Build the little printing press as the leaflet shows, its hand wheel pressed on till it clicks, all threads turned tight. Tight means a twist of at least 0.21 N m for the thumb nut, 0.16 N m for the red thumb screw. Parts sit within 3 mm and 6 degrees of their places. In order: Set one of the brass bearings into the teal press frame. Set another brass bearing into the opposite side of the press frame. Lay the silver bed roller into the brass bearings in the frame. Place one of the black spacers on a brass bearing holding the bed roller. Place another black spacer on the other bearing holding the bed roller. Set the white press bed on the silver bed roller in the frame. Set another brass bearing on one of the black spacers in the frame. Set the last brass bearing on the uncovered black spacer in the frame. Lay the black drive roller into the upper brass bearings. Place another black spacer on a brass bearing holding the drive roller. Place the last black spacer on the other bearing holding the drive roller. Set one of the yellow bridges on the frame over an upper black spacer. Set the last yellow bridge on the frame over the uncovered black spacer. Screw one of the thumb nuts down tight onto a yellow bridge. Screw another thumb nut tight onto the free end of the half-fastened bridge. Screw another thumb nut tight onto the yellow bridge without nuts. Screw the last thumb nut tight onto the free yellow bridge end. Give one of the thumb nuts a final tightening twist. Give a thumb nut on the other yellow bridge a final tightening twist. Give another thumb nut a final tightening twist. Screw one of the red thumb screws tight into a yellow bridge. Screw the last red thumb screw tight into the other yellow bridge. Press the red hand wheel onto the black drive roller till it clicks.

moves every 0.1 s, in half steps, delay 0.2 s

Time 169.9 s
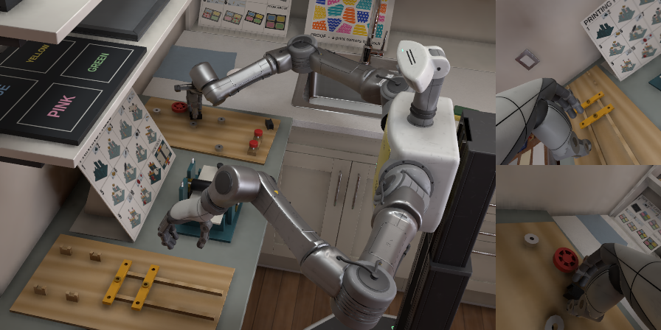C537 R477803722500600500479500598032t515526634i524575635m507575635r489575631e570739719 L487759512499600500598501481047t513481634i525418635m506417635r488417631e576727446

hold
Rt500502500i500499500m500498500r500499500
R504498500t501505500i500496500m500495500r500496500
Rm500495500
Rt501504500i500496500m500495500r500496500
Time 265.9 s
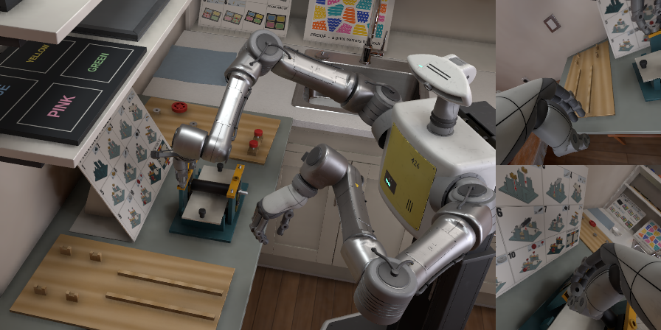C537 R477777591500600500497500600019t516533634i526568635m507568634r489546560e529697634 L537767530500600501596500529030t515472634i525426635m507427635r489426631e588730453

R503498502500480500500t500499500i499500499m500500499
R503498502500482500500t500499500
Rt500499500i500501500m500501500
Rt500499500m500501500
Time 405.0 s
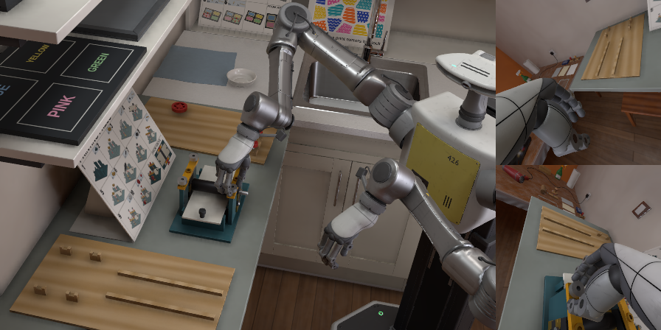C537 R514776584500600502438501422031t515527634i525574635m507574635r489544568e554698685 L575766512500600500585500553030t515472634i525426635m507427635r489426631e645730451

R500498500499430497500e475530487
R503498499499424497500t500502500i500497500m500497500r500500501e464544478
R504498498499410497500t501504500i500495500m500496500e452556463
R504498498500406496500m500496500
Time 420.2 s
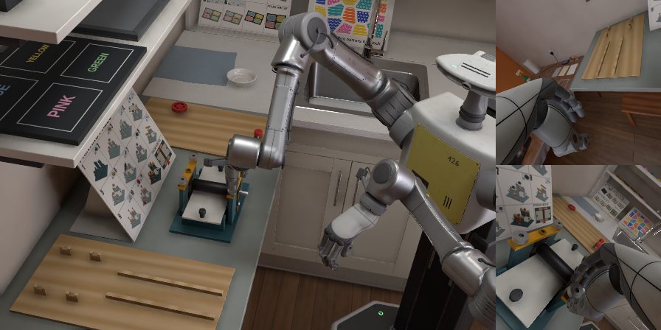C537 R513776584499600501498499600026t515530634i526572635m507572634r489547560e555672615 L575767512500600501585500553030t515472634i525426635m507427635r489426631e645730451

R504502500499390497500e445554636
R503498502497380498500e447574656
R501498503496380500500t500498500i500501500m500501500r500498504e468570648
R502498501496380502500t500497501i500502501m500502501r500499505
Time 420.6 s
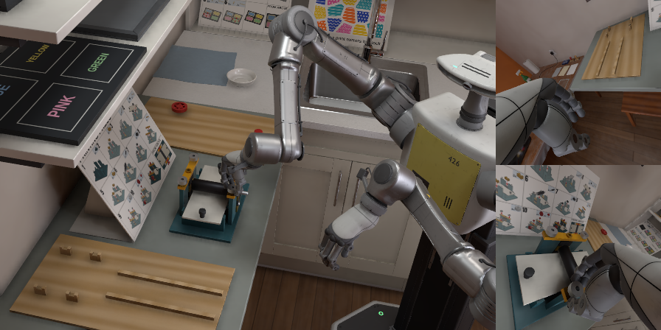C537 R513777584501600502442499581026t515530633i526572635m507572634r489547560e549677631 L576766512499600501585500553030t515472634i525426635m507427635r489426631e645730451

R504498500497380501500i500502500r500499506
R507498500497378498500r500498505e520560638
R503498502497378498500r500498504
R501498506496378500500i499500500m500501500r500499504
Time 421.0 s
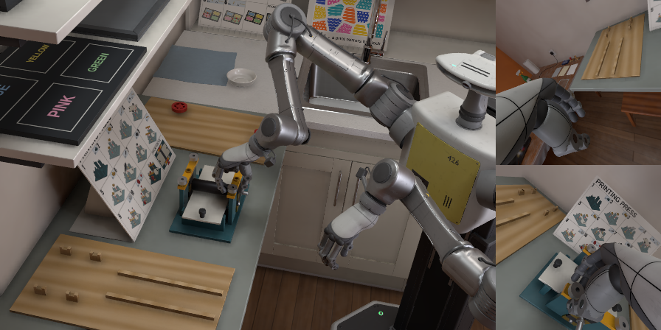C537 R513777584501600502400500506031t515527634i526574635m507574635r489545566e546689661 L575766512499600501585500553030t515472634i525426635m507427635r489426631e645730451

R500496504496390500500
R501496503496408500500e523506538
R501496498497418498500
R501496498498424499500
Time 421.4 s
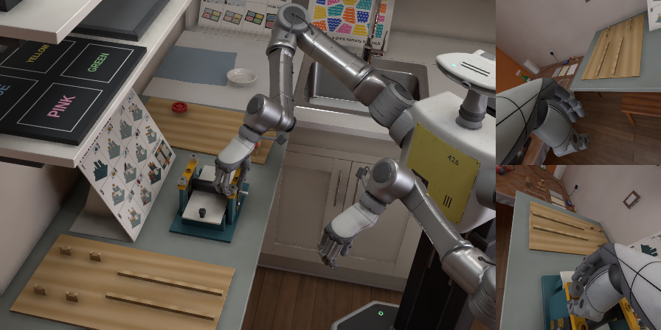C537 R513777585500600502429502430031t515527634i525574635m507575635r489544571e553698683 L575766512500600500585500553030t515472634i525426635m507427635r489426631e645730451

R500496500497428501500e491508492
R501496498497430501500e479530492
R503496499498426499500t500502500i500499500m500498500e470542484
R504496498499414497500t501505500i500496500m500495500e455558470
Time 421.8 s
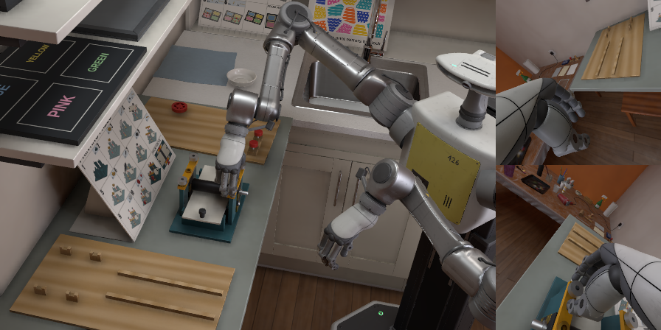C537 R512777585499600502477501403031t515527634i525574635m507575635r489544571e554697684 L575767512500600501585500553030t515472634i525426635m507427635r489426631e645730451

R504496498499402497500
R505496496499418497500t501504500i500496500m500495500
R505496496499446497500t500501500i500499500m500499500
R506496499501484498500t500508498i500497499m500497499r500500499
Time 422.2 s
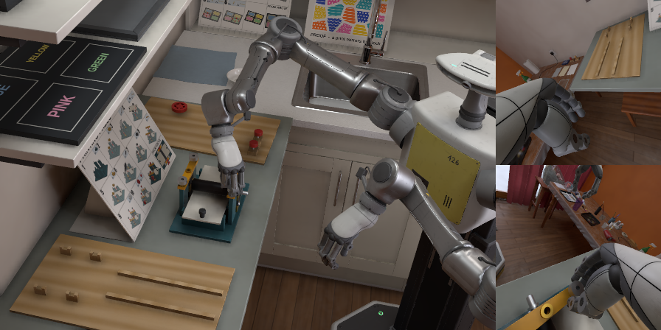C537 R512777585499600500540501408023t515532634i525571635m507571635r489544571e547707680 L575766512499600500585500553030t515472634i525426635m507427635r489426631e645730451

R504498500501518498500t501516495i499493498m500494497r500500497
R504498500503554499500t501514495i499494498
R503498502503584499500t501515495i499493498m500494497r500500497
R504498500502594501500t501517494i499492497m499493497r500500497
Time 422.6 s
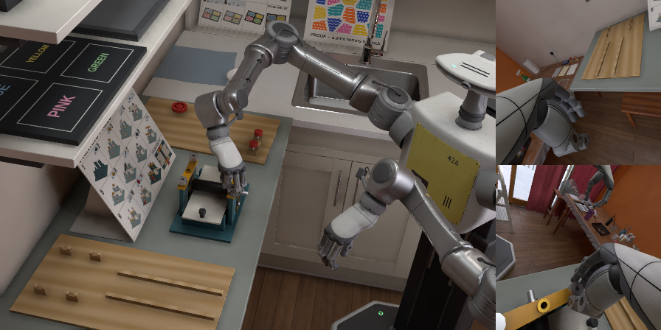C537 R512777584500600500543500410019t516534634i525570635m507568635r489544569e544709677 L575767512500600500585500553030t515472634i525426635m507427635r489426631e645730451

R504498500499588502500t501518494i499490497m499492497r500500497e531482536
R506498499498584503500t501518494r500500497
R506496499498584503500t501519494i498489497m500492497r500501497
R507496497498586503500t501519493r500501497
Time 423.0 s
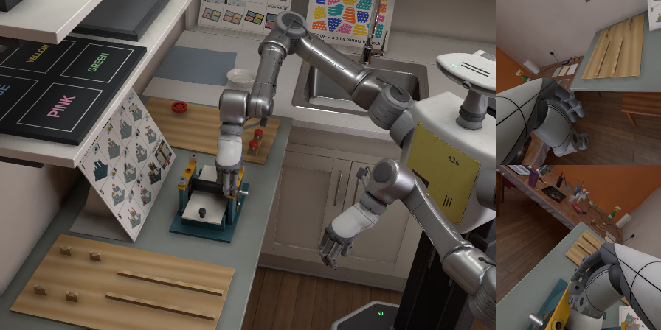C537 R512777585501600502480502402018t516534633i526570635m506568634r489544565e551705686 L575766512500600501585500553030t515472634i525426635m507427635r489426631e645730451

R505498496499588502500t501519493r500501497e486502484
R505498496499598502500t501519494r500501498
R503496495501612503500t501519493
R503498495501620503500t501519493r499501499e449488409
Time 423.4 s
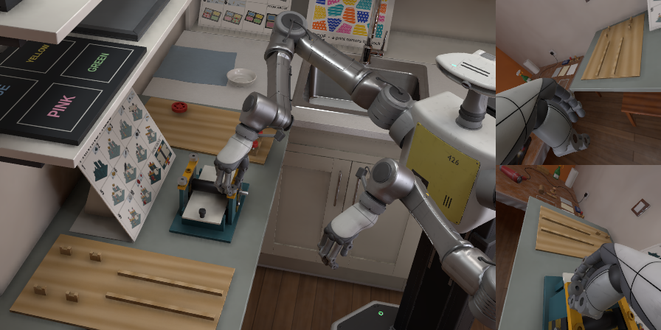C537 R513777585501600501425502434018t516534633i526570635m506567634r489545561e552706687 L575766512500600500585500553030t515472634i525426635m507427635r489426631e645730451

R502498497501622503500t501519493
R500496496502622504500t501520494e453478376
R500496496503620502500t501520494m500494498
R499496497503620502500t501521494i499491498e472482376
